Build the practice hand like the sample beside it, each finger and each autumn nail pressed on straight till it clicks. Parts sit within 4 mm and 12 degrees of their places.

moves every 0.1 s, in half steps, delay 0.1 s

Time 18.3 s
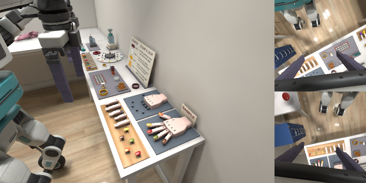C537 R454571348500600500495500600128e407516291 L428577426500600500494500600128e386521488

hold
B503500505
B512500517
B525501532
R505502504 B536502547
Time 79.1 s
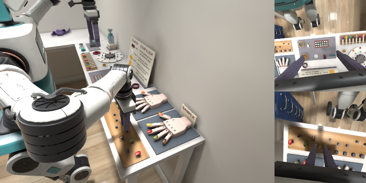C537 R490633361500600500460500591024e470549290 L442578473500600500455500589128e379521512

R502516499
R500518500
R501516502
R501510502
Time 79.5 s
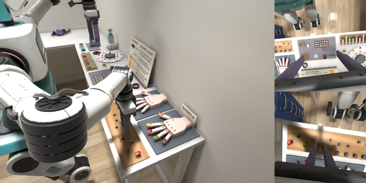C537 R490636361500600500460500592024e470550291 L442578473500600500455500589128e379521512

R500504500
hold
hold
R500500500500500500476
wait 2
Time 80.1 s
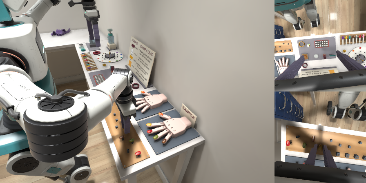C537 R490637361500600500460500592024e471550291 L442578473500600500455500589128e379521512

hold
hold
hold
R500494500
R500486500
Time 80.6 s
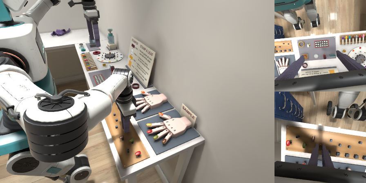C537 R490637361500600500460500592013e471550291 L442578473500600500455500589128e379521512

R501472509500504500500e502486503
R502460522500512500500e510476517
R502464547498516501500
R503480575498518501500
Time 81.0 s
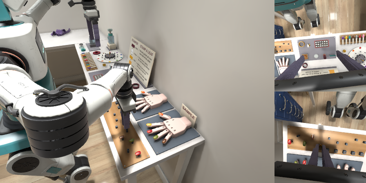C537 R490632363500600500464500593013e471547292 L442577473500600500455500589128e379521513

R504494593500518500500
R504500597502518499500
R504500597503518501500
R505500599503518501500e527488593
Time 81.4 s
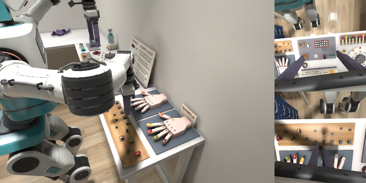C537 R491629382500600499477501597013e481544310 L442578473500600500455500589128e379521513

R505500599502518499500
R506500596502518499500
R509508583502514499500
R516520558
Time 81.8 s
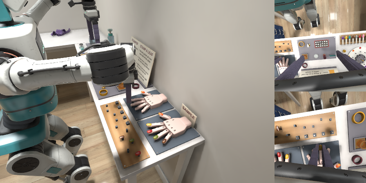C537 R492629404500600500491500600013e486542331 L442578473500600500455500589128e379521512

R518522534
R513518513
R507510500
R503504498
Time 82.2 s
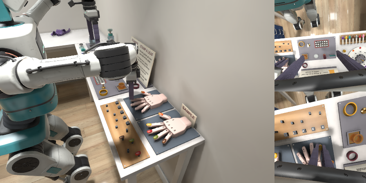C537 R495633412500600500493500600013e487545340 L442578473500600500455500589128e379521512

hold
hold
R500502500
R500504500
R499506498
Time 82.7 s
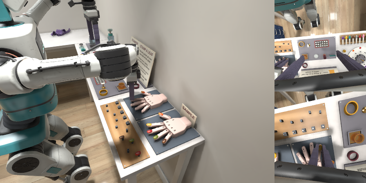C537 R496634412500600500493500600013e487546340 L442578473500600500455500589128e379521512

R500508500
R500510500
R500512500
R500516500
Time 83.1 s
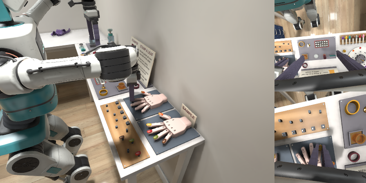C537 R496636412500600500493500600013e487547341 L442578473500600500455500589128e379521512

R500518500
R500518500
hold
R500508500
R500500500
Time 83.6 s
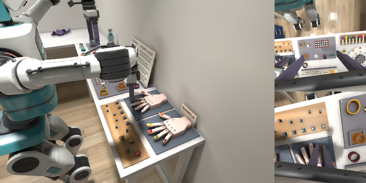C537 R496636412500600500493500600013e487547341 L441577473500600500455500589128e379521512

R500498500
hold
hold
hold
R500498500500500500511
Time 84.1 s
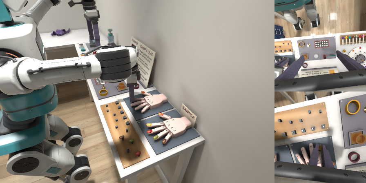C537 R496636412500600500493500600013e487547341 L442578473500600500455500589128e379521512

hold
hold
hold
R500498500
R500486500
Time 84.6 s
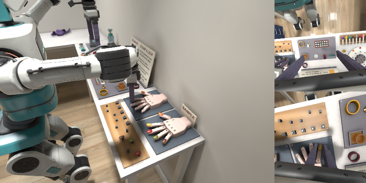C537 R496636412500600500493500600024e487547340 L442578473500600500455500589128e379521512

R500474496
R502468471500496500500
R506470443500490500500
R509484420500486500500e491486422
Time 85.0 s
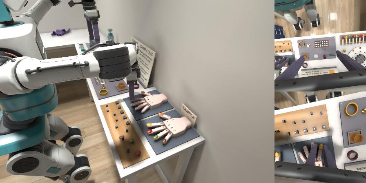C537 R496631410500600500492500600024e487545337 L442578473500600500455500589128e379521512

R509496406500486500500e486492413
R507500403498488501500
R508500400498488501500
R508500400498486501500
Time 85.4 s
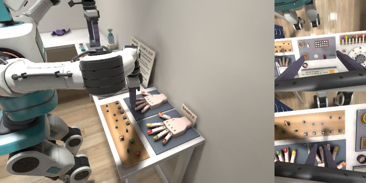C537 R498629390500600501482500598024e484543318 L442578473500600500455500589128e379521513

R509500402498486501500
R509500402498488501500
R508502400498488501500
R509500402500488500500
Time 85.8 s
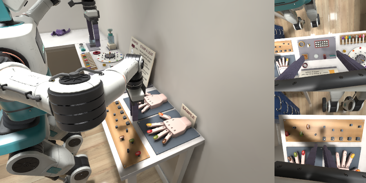C537 R499629368500600500472500596024e475546298 L442578473500600500455500589128e379521513

R509500402500488500500
R511500401497486499500
R508504404497488499500
R507512421
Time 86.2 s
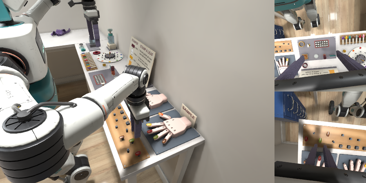C537 R501629346500600501463499593024e463551282 L442578473500600500455500589128e379521513

R505520439498498501500
R504520463
R503516482
R500508493
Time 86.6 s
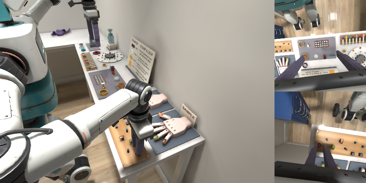C537 R502632333499600500460499592024e455555276 L442578473500600500455500589128e379521513

hold
R500500500
hold
hold
R500508500
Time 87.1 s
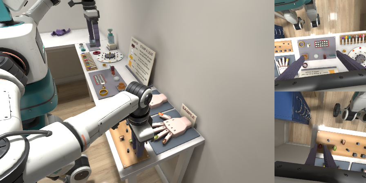C537 R503633332500600500460500592024e454555275 L442578473500600500455500589128e379521513

R500516500
R501518502
R501516502
R500510500
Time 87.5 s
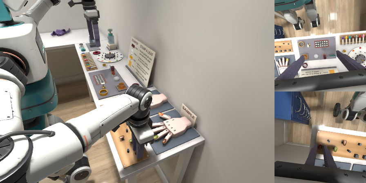C537 R503636332499600500460500592024e455555276 L442578473500600500455500589128e379521512

hold
hold
R500500500500500500476
hold
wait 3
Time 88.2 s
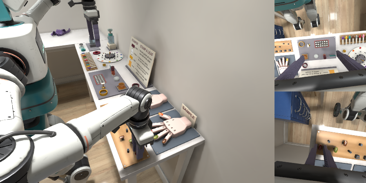C537 R503637332500600500460500592023e455556276 L442578473500600500455500589128e379521512

hold
R500498500
R500490500
R499480503
R498466515
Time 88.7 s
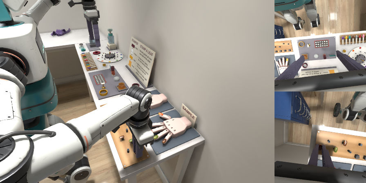C537 R503636332500600500460500592013e455555276 L442578473500600500455500589128e379521513

R495458531500502500500
R491470559500504500500e532478527
R489488583500504500500e548470541
R488498593500504500500
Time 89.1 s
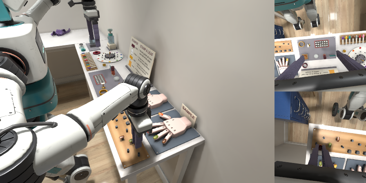C537 R502629339500600500461500592013e458553278 L442577473500600500455500589128e379521513

R486500594500504500500
R484500595503504501500
R485500593503504501500
R488500593502504499500
